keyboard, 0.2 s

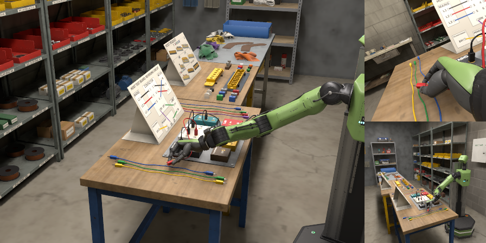R -30 840 1535, -61 58 -54, -68 -3 74, 1, tips 16 35 124, 16 58 126, 7 44 63, -10 43 56. Base. Camera 1676, 0 40 92, 100 -1 0

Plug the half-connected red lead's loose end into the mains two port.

> d1 r7 w2 e1 x1
